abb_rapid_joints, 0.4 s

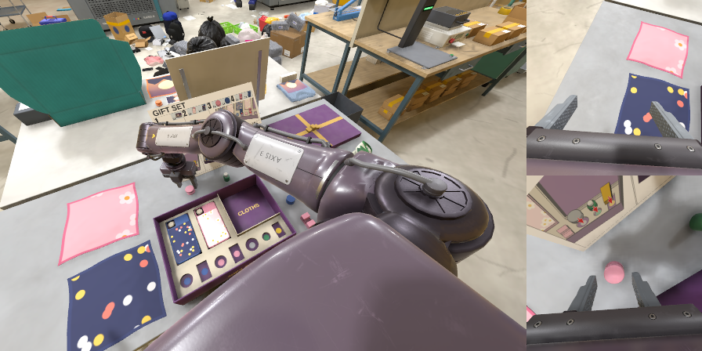R joints 81 -5 -131 25 -60 31 -3, 637 -112 50, 0 1 -100, -71 -71 -1, 52. L joints 1 -1 27 134 66 -107 -87, 411 403 237, 64 0 -77, 0 -100 0, 110. Torso joints 816. Base. Head -41 53. Camera 112 -48 698, 45 -40 -80, -66 -75 0
T_ROB_R: MoveAbsJ [80.6,-4.6,-131.1,25.2,-60.2,30.6,-3.3], vmax, fine, tool0;
T_ROB_R: g_MoveTo 52.3;
T_ROB_L: MoveAbsJ [0.6,-1.4,27.0,133.9,66.3,-107.2,-87.4], vmax, fine, tool0;
T_ROB_L: g_MoveTo 110.0;
Set_torso [815.8];
Set_base [0.0,0.0,0.0];
Set_head [-41.1,53.1];

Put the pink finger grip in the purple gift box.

T_ROB_R: MoveAbsJ [76.5,-8.3,-137.6,18.2,-56.9,35.8,-1.6], vmax, fine, tool0;
T_ROB_R: g_MoveTo 48.3;
